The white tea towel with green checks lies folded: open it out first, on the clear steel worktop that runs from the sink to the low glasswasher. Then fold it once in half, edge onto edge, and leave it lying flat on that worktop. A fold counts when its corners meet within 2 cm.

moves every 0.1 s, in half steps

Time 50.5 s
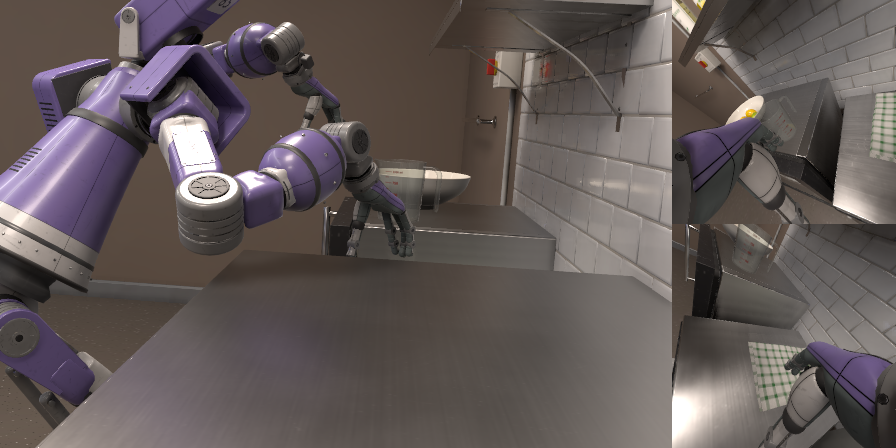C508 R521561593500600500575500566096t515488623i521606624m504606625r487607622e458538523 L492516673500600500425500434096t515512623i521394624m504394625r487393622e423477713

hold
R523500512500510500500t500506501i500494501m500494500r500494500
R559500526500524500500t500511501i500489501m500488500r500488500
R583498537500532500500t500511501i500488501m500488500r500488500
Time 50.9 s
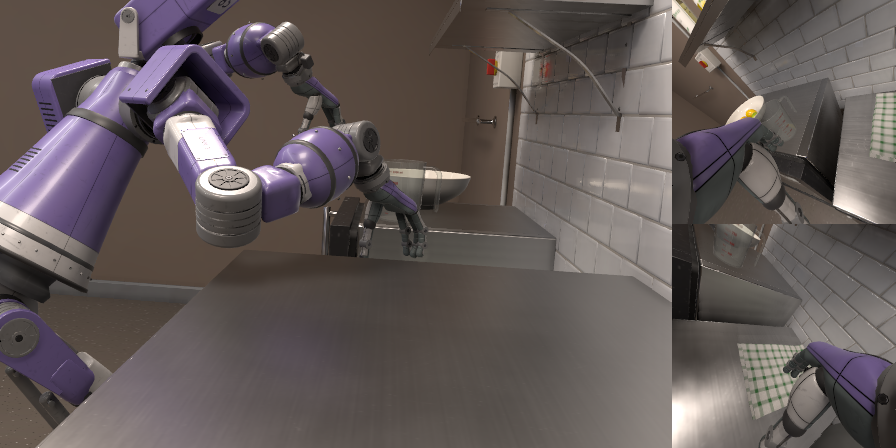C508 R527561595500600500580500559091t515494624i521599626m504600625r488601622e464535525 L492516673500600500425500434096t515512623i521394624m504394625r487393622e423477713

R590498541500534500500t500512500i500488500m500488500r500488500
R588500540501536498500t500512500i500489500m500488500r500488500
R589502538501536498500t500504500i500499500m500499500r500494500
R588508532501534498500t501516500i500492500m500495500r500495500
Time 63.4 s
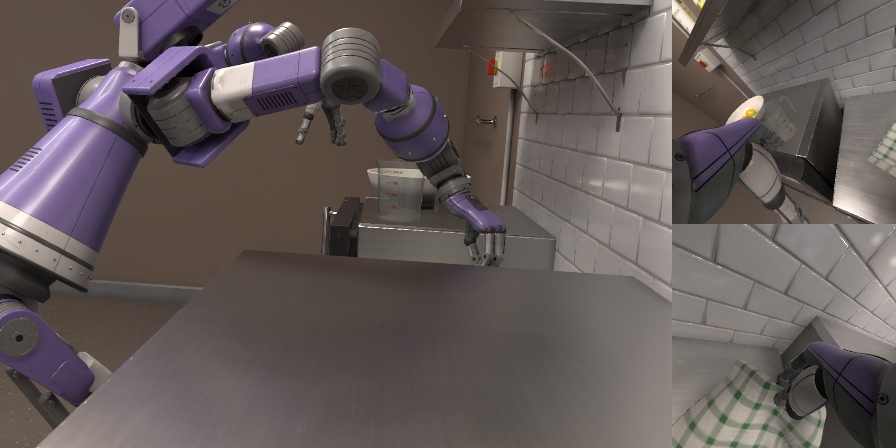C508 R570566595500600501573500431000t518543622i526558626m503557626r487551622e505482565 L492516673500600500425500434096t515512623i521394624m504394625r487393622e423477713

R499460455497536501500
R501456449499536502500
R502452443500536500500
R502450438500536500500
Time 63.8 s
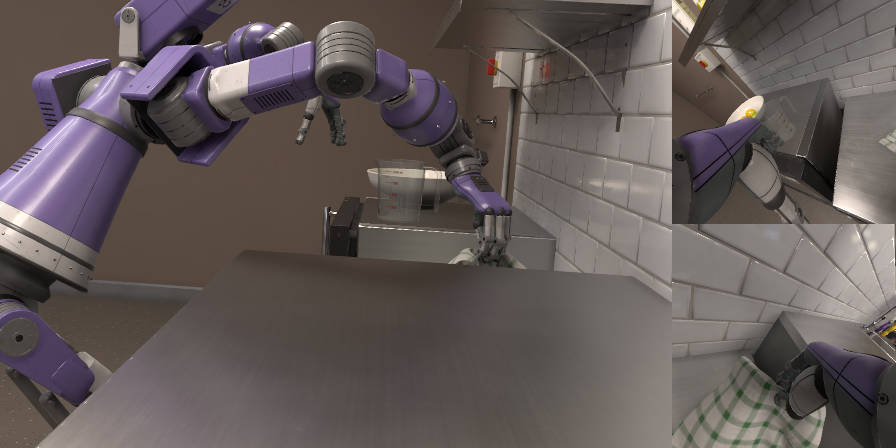C508 R570558585500600500555500416000t518543622i526558626m503557626r487551622e503480561 L492516673500600500425500434096t515512623i521394624m504394625r487393622e423477713

R505450435499536502500
R505452435499536502500
R506454433498536499500
R504458432498536499500
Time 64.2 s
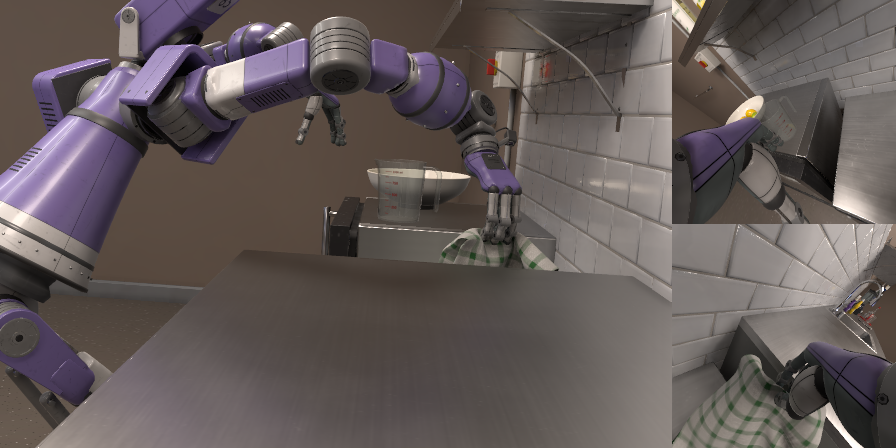C508 R571547571500600500530500405000t517543622i526558626m503558626r487551622e500478557 L492516673500600500425500434096t515512623i521394624m504394625r487393622e423477713

R501466428499534502500
R501472421499530502500
R500484416498522499500
R499492413498514499500m502488494
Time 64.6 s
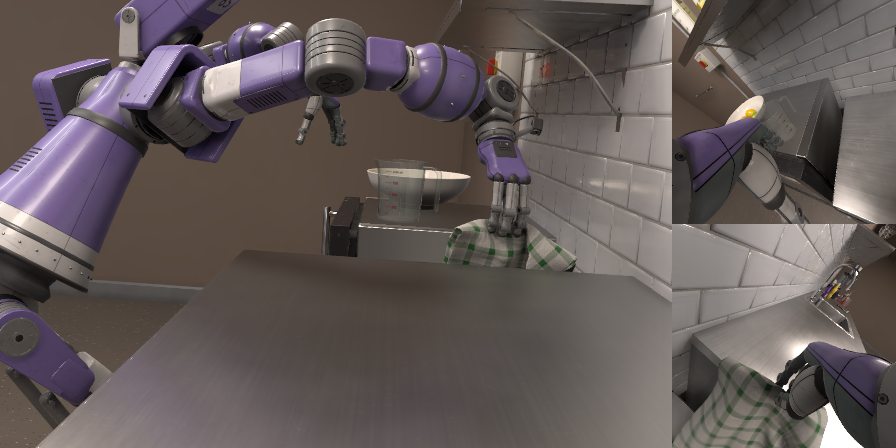C508 R571541552500600500507500400000t517543622i526558626m503558626r487551622e499480553 L492516673500600500425500434096t515512623i521394624m504394625r487393622e423477713

R497500409500512500500
R496506406500512500500
R495508408498512499500
R494508410497512501500
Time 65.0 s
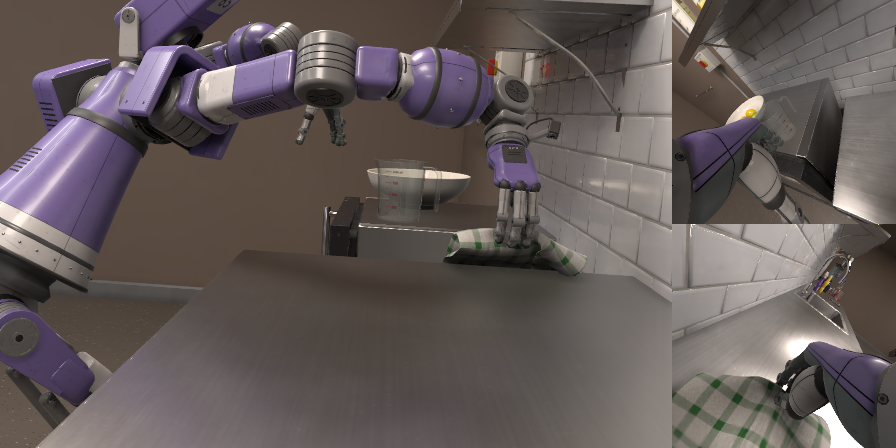C508 R570542532500600501498501400000t517543622i526558626m505558626r488551622e496484546 L492516673500600500425500434096t515512623i521394624m504394625r487393622e423477713

R491510410498512499500
R490510417497510498500
R488510420495508497500
R487508422496508495500
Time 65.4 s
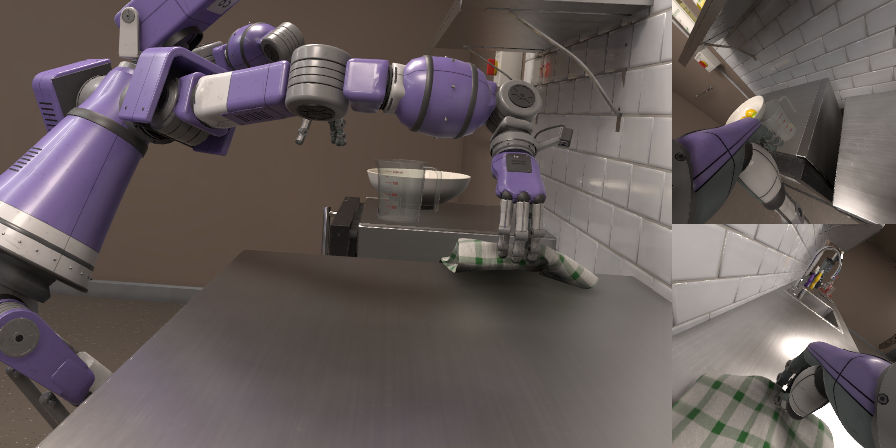C508 R568544515501600499492499400000t517543622i526558626m505558626r488551622e493490541 L492516673500600500425500434096t515512623i521394624m504394625r487393622e423477713

R485510425496508495500
R482512426496508495500
R481512428496508495500e485514482
R478512428496510495500e484498488
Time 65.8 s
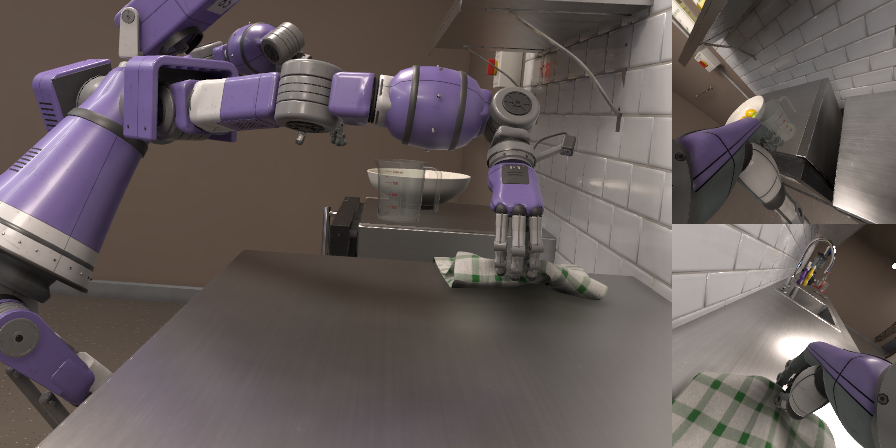C508 R563547497505600497485497401000t517543622i526558626m505558627r488551622e490495536 L492516673500600500425500434096t515512623i521394624m504394625r487393622e423477713

R471510433496514495500
R463510442498520499500
R454510453500528500500
R446510462502532501500
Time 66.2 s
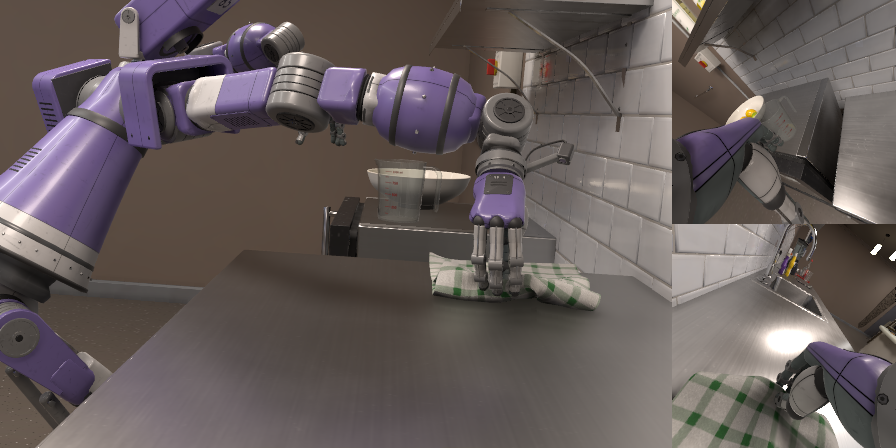C508 R555549485506600495468497405000t517543622i526558626m505558627r488551622e488494534 L492516673500600500425500434096t515512623i521394624m504394625r487393622e423477713

R442506472503534502500
R439508477502534504500
R441508485504534505500
R442504491504536505500
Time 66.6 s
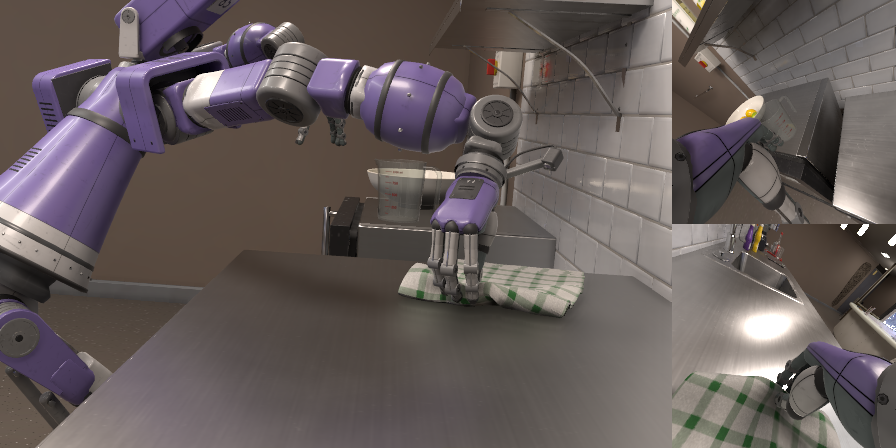C508 R542551481503600497445499416000t517543622i526558626m505558627r488551622e485491532 L492516673500600500425500434096t515512623i521394624m504394625r487393622e423477713

R440504494504536505500
R441504497504536505500
R458502500505526503500
R481502500
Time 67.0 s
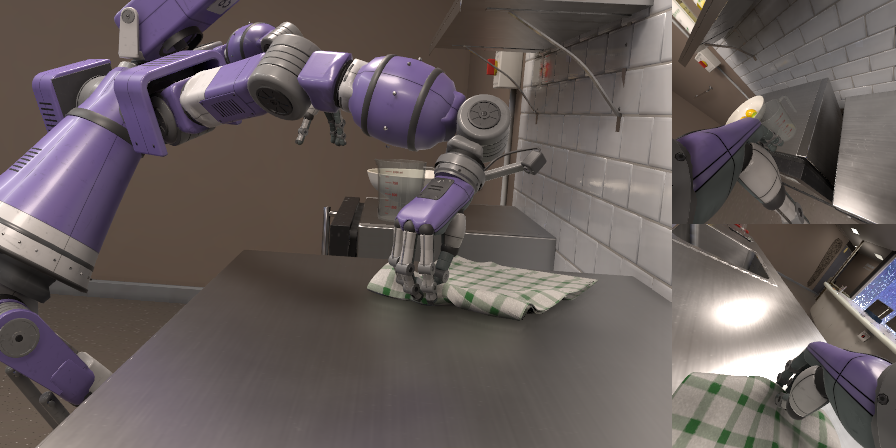C508 R532551481500600500428500430000t516543622i526558626m505558627r487551622e483489531 L492516673500600500425500434096t515512623i521394624m504394625r487393622e423477713

hold
R500500500499500502500
hold
hold
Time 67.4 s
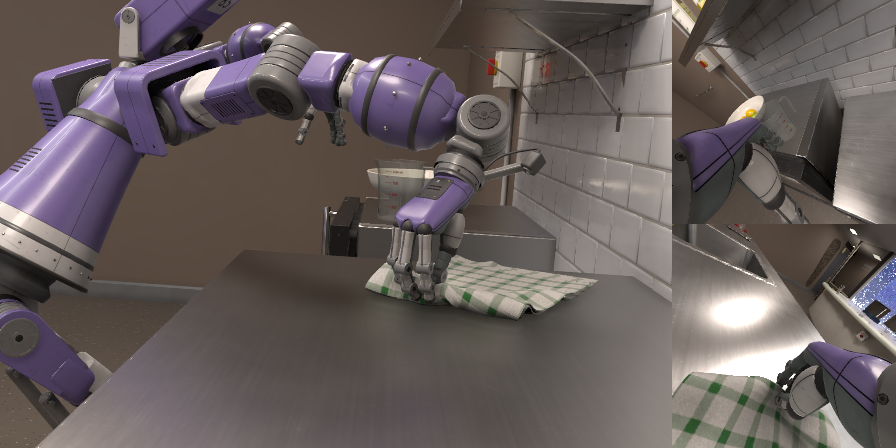C508 R531551481500600500428500430000t516543622i526558626m505558627r487551622e483489531 L492516673500600500425500434096t515512623i521394624m504394625r487393622e423477713

R479502515
R457502532
R443502543
R449502542
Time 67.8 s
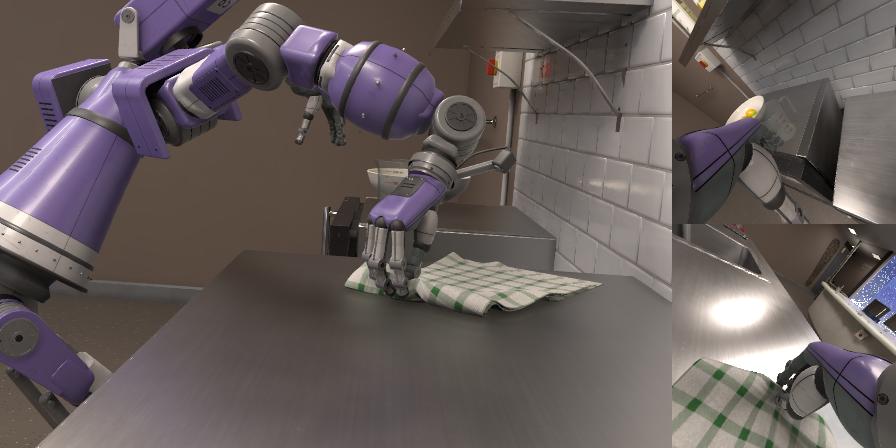C508 R523551487500600499428499430000t516543622i526558626m505558627r487551622e475479528 L492516673500600500425500434096t515512623i521394624m504394625r487393622e423477713

R470502526
R489502510
hold
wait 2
Rt502523488i494482492m499489494r500500499
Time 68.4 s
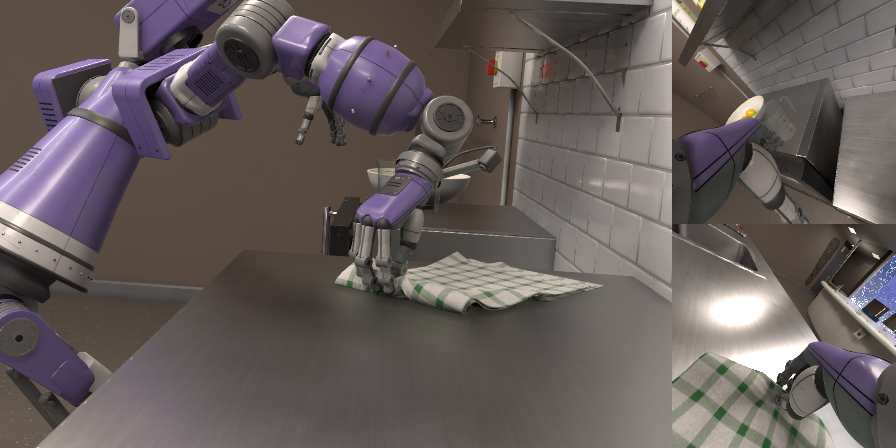C508 R520552490500600500428500430000t516543622i526558626m505558627r487551622e472475528 L492516673500600500425500434096t515512623i521394624m504394625r487393622e423477713

Rt501509496i495491496m499496496r500506500
Rt500491501i497503499m499505498r500513500
Rt501484503i499507500m501507499r500511500
Rt500482503i499508500m501508500r500509500
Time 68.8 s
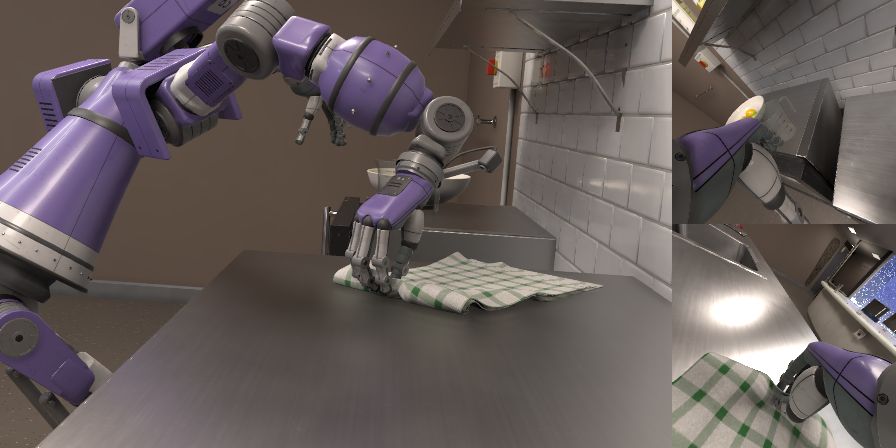C508 R520552490500600500428500430009t516537623i521560625m504562625r487562622e472475528 L492516673500600500425500434096t515512623i521394624m504394625r487393622e423477713

Rt499489502m500505501
Rt500497500i500502500m500501500
Rt500501500
R503484502t500496500i500504500m500504500r500506500
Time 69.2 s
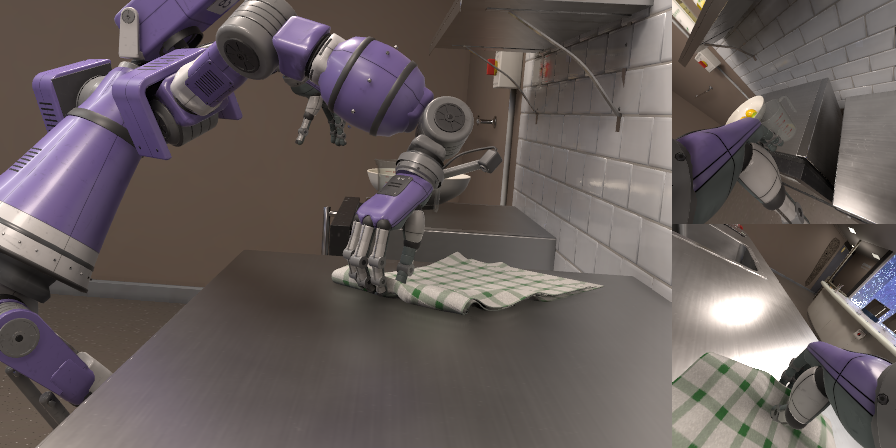C508 R520552490500600500428500430024t515527624i521566625m504566625r487566622e472475528 L492516673500600500425500434096t515512623i521394624m504394625r487393622e423477713

R506452506t500492500i500508500m500508500r500509500
R512438514500496500500t500493500
R517444522500488500500
R523464531500478500500
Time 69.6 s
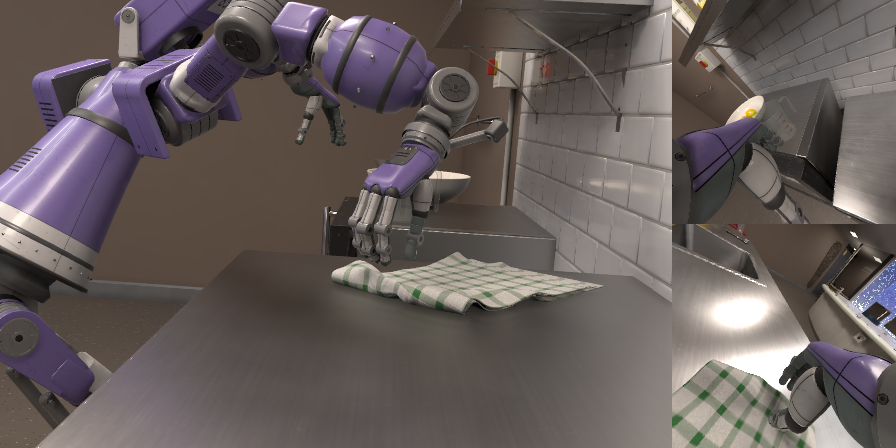C508 R522541493499600500431499427039t515520624i521574625m504574625r487575622e471471529 L492516673500600500425500434096t515512623i521394624m504394625r487393622e423477713

R526480534500470500500
R528492538500466500500
R530496539498466499500
R529496541498464499500
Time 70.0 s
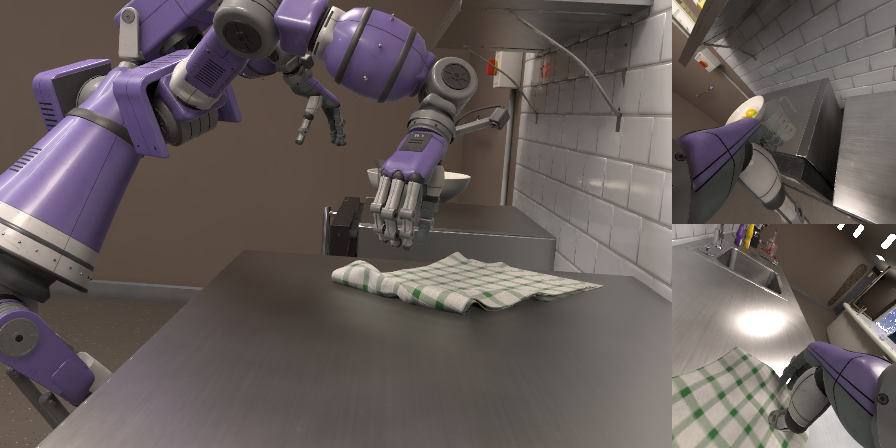C508 R529538501500600499451499413039t515520624i521574625m504574625r487575622e470467530 L492516673500600500425500434096t515512623i521394624m504394625r487393622e423477713

R529496541500464500500
R529496541500464500500
R529498541500464500500
R529498541500464500500
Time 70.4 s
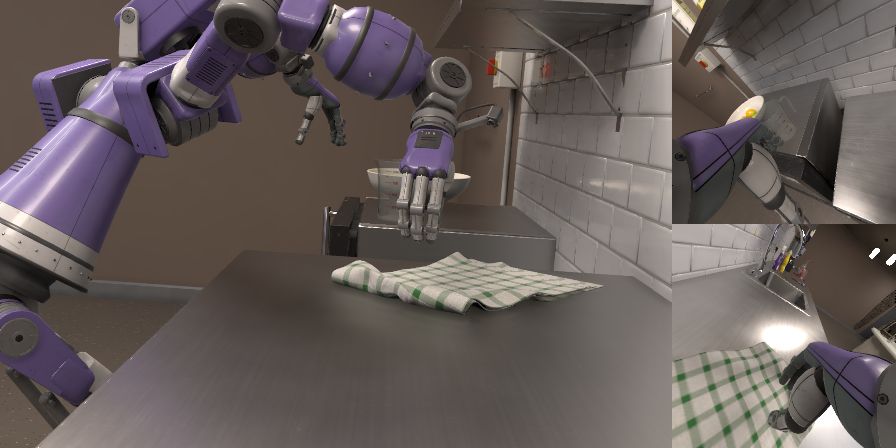C508 R535537510500600498476498403039t515520624i521574625m504574625r487575622e469466531 L492516673500600500425500434096t515512623i521394624m504394625r487393622e423477713

R529496541500466500500
R530496539498466499500
R530498539498464499500
R531498542500464500500
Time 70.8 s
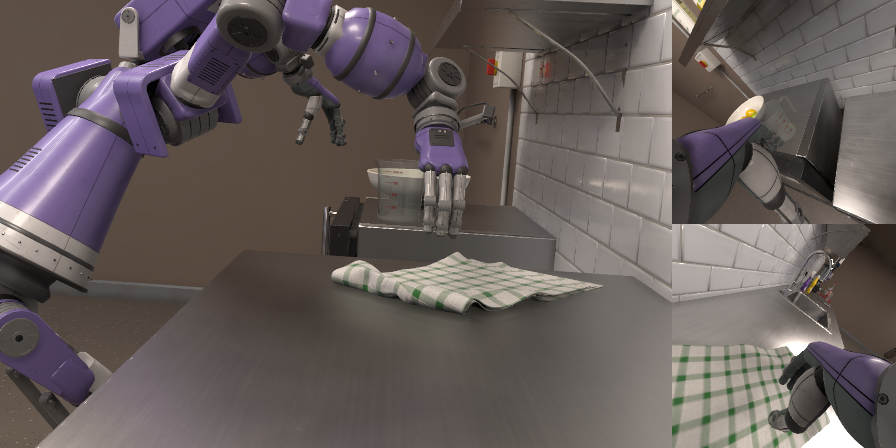C508 R541536518501600497503497400039t515520624i521574625m504574625r487575622e470465532 L492516673500600500425500434096t515512623i521394624m504394625r487393622e423477713

R529498541499464502500
R529498541500464500500
R527500540500466500500
R527504537498466499500
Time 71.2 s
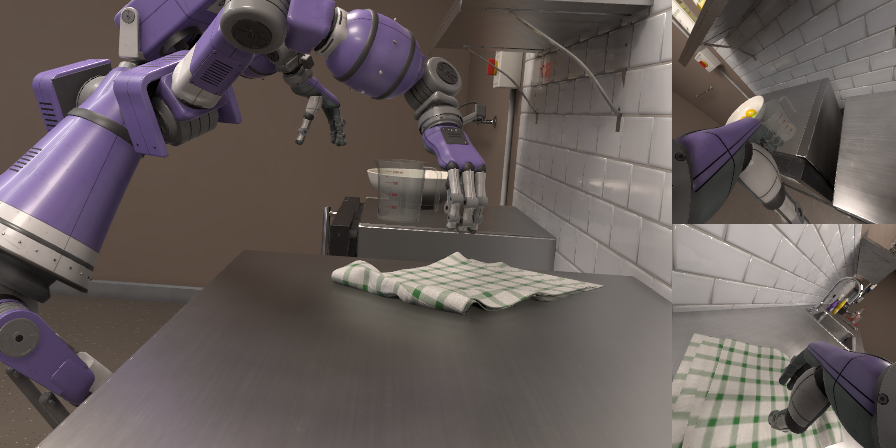C508 R548536527501600497529497404039t515520624i521574625m504574625r487575622e471466532 L492516673500600500425500434096t515512623i521394624m504394625r487393622e423477713

R525508536498464499500
R521508534499464497500
R520508533499464497500
R521510531498466499500
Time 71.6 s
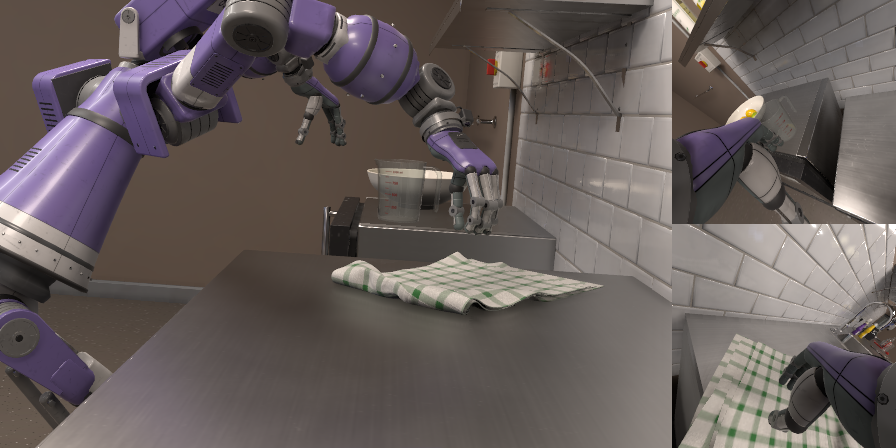C508 R552538534502600496551495414039t515520624i521574625m504574625r487575622e471467531 L492516673500600500425500434096t515512623i521394624m504394625r487393622e423477713

R521514531498464499500
R521514531498464499500
R521514531499464497500
R516510524501474498500
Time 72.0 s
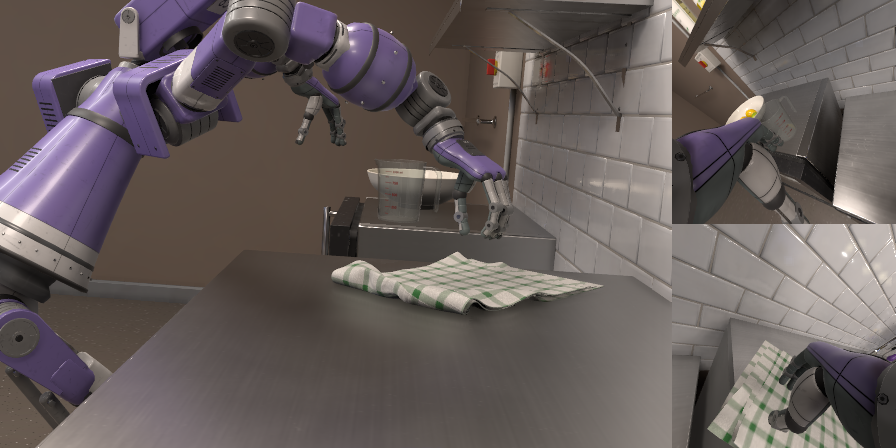C508 R558541542505600495574493433039t515520624i521574625m504574625r487575622e471469531 L492516673500600500425500434096t515512623i521394624m504394625r487393622e423477713

R507506511500488500500
hold
hold
hold
R497506501
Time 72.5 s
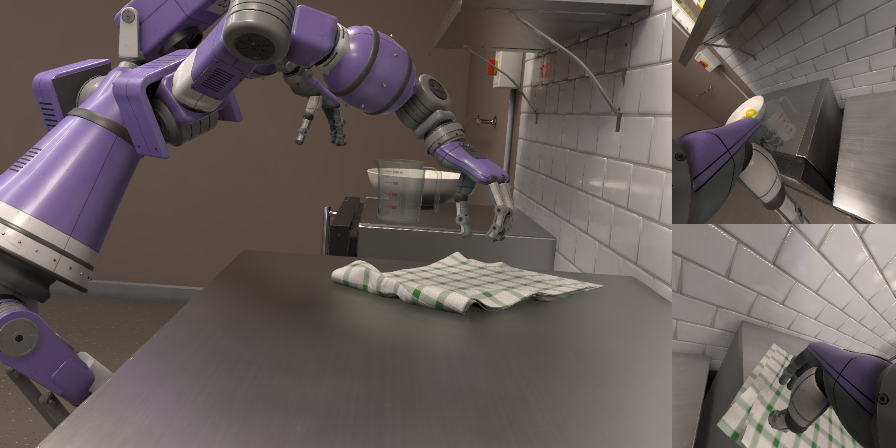C508 R558541543505600495578493437039t515520624i521574625m504574625r487575622e472470530 L492516673500600500425500434096t515512623i521394624m504394625r487393622e423477713

R493520503500498500500
R490532505
R488534504
R488534504500498500500
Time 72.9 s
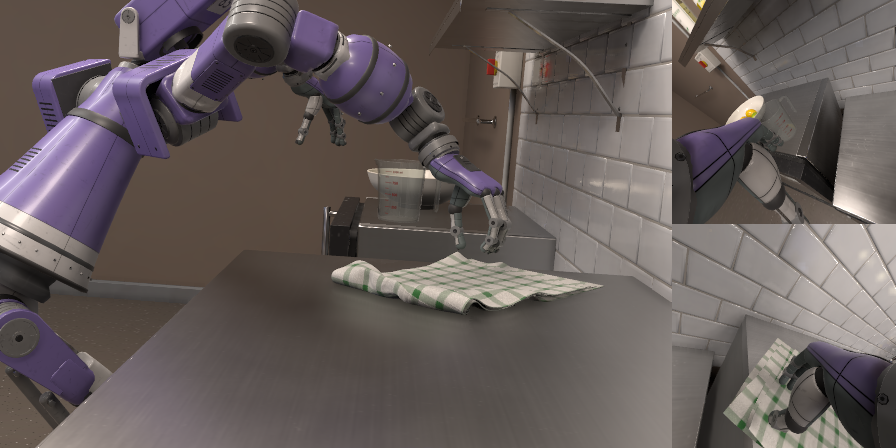C508 R557547544505600495578493438039t515520624i521574625m504574625r487575622e472471530 L492516673500600500425500434096t515512623i521394624m504394625r487393622e423477713

R488534504
R490528505
R495516501
R498508499
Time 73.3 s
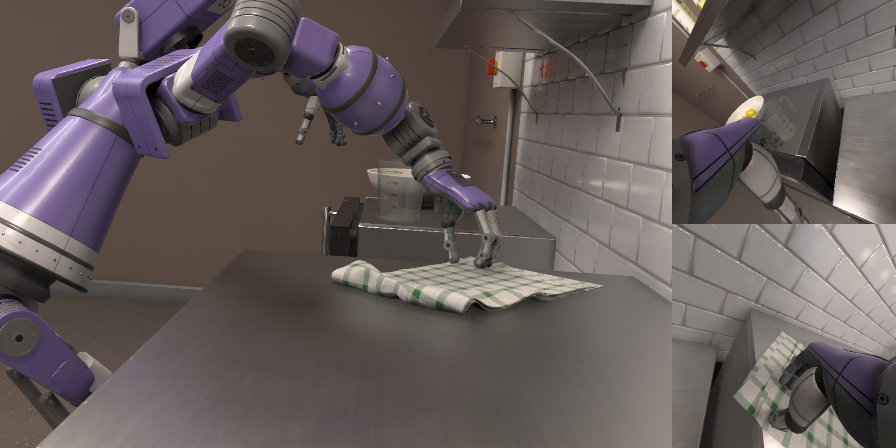C508 R555552545505600496579493439038t515521624i521574625m504574625r487575622e473472530 L492516673500600500425500434096t515512623i521394624m504394625r487393622e423477713

hold
R500506500t499498500
hold
R500504500t499497501
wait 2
Rt499496500
hold
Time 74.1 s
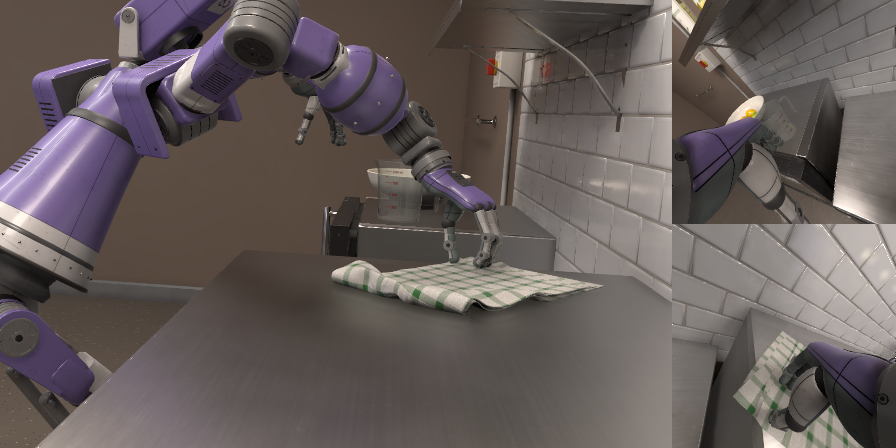C508 R555552545505600496579493439038t515521625i521574625m504574625r487575622e473472530 L492516673500600500425500434096t515512623i521394624m504394625r487393622e423477713

Rt500504500i500495500m500495500r500494500
Rt500504500
Rt500509500i500490500m500490500r500490500
Rt500502500i500498500m500499500r500495500
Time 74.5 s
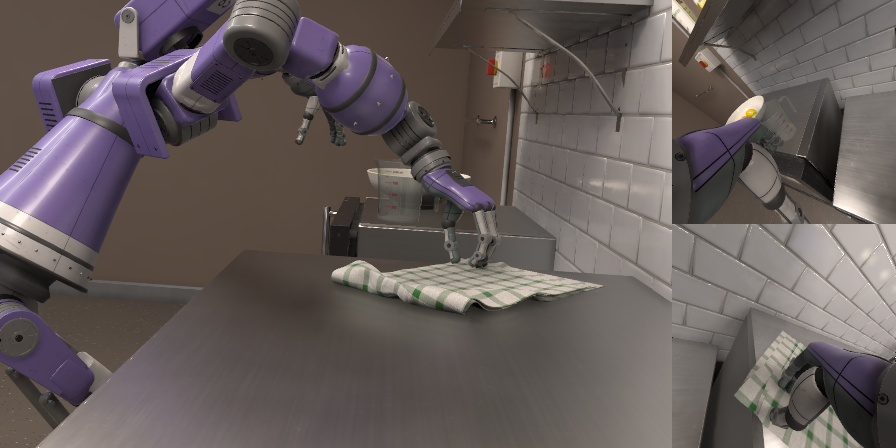C508 R554552545505600496579493439026t515526624i521567626m504567625r487567622e473472530 L492516673500600500425500434096t515512623i521394624m504394625r487393622e423477713

Rt501513497i500493498m500497499r500495500
Rt500502500i500496500m500496500r500496500
Rt500502500m500496500
Rt499499502i500498501m500496501
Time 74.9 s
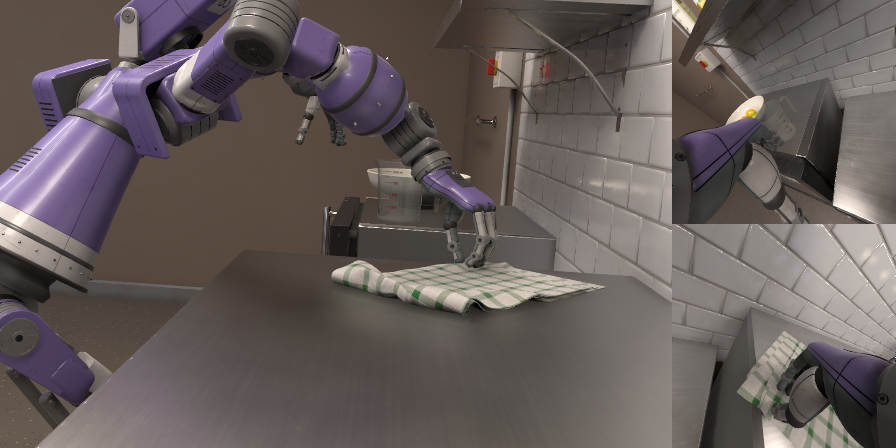C508 R555552545505600496579493439017t515531624i521562626m504563625r487562622e473472530 L492516673500600500425500434096t515512623i521394624m504394625r487393622e423477713

Rt500501501i500498500
Rt500502501m500498500
Rt501510497i500492498m500496498r500494500
Rt502520493i499486496m500493497r500493500
R501504498t503528487i499482493m500490496r500493499
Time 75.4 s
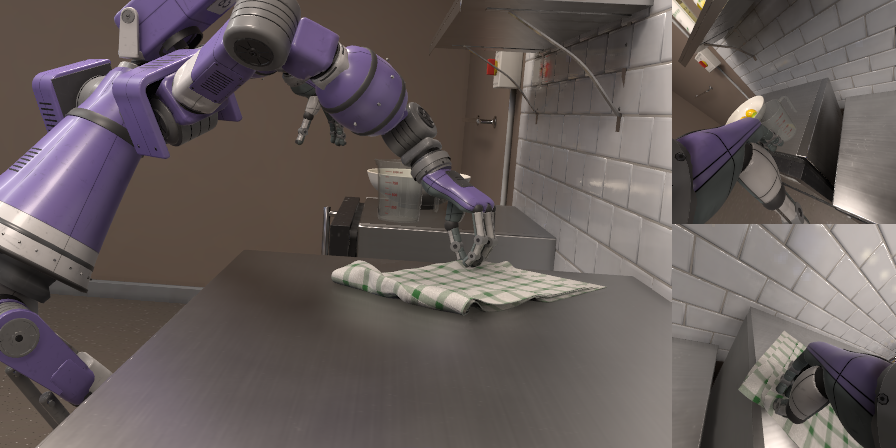C508 R554553545505600496579493439003t516539622i521555624m504559624r487557622e473472530 L492516673500600500425500434096t515512623i521394624m504394625r487393622e423477713

Rt503524488i499485493
R500502500t503523489m500494498
R500504500t503524489i500484494m501494498r500499500
Rt503524488i500483493r500499500
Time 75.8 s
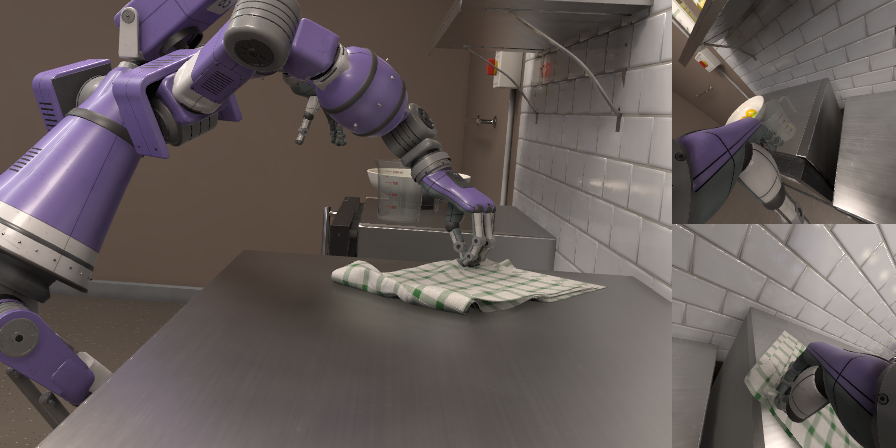C508 R555553545505600495579493439000t517541622i521555625m504556624r487553621e473472530 L492516673500600500425500434096t515512623i521394624m504394625r487393622e423477713

Ri499482493m501492497r500498500
Rt502525488r500497500
Ri502481492m500492497
R500506500
Rm500491497
R500504500500500500500t505526487m500491496
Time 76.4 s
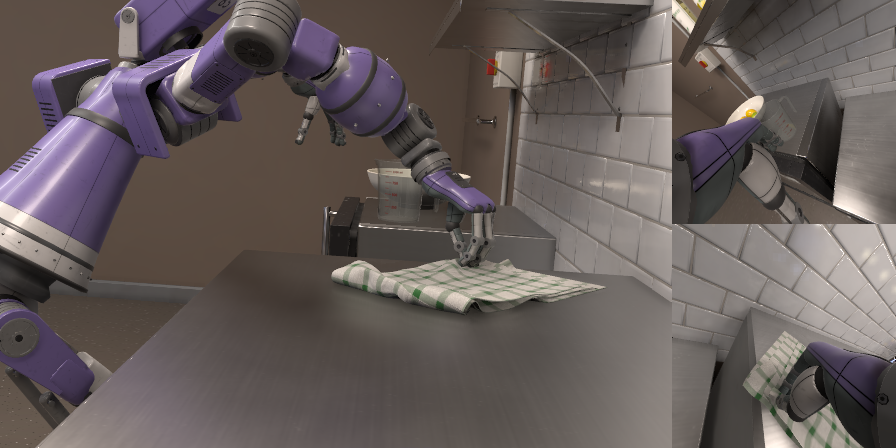C508 R555553545505600495579493439000t514542622i516556625m504555624r487551621e473472530 L492516673500600500425500434096t515512623i521394624m504394625r487393622e423477713

Ri503480492r500499500
hold
Ri501479491m501491496
Rt503526487r500499500
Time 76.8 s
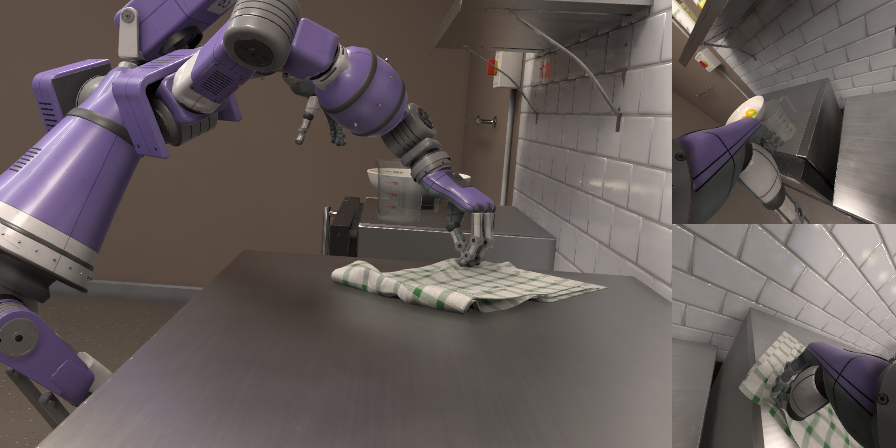C508 R555553545506600495579493439000t514544621i525553625m504555624r487550621e473472530 L492516673500600500425500434096t515512623i521394624m504394625r487393622e423477713

R500506500m501490496
hold
R499496497i500480491
R496458491
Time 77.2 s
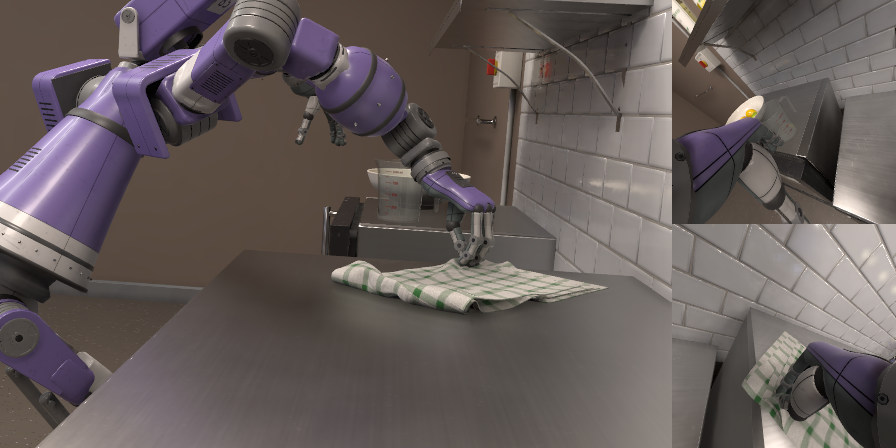C508 R555552545505600495579493439000t511544621i520554625m503555625r487549621e473472530 L492516673500600500425500434096t515512623i521394624m504394625r487393622e423477713

R492428486r500499500
R494444491m501489495
R497482498
hold
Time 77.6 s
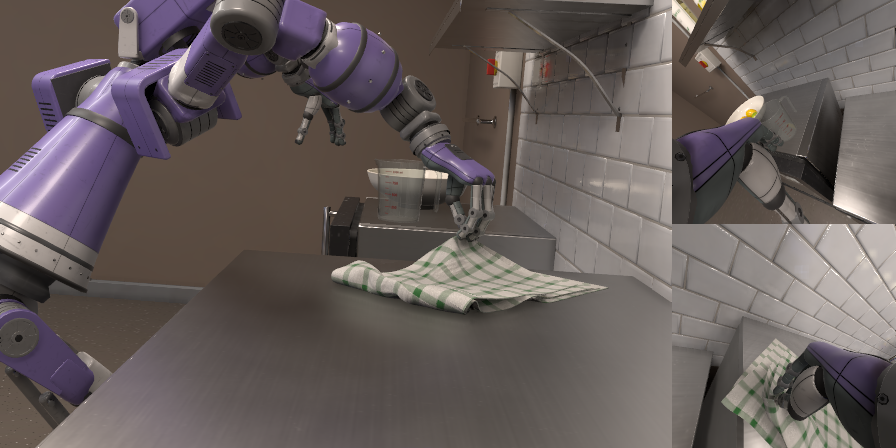C508 R553542543506600495579493439000t512544621i523552625m504555625r487548621e468467530 L492516673500600500425500434096t515512623i521394624m504394625r487393622e423477713

hold
hold
hold
hold
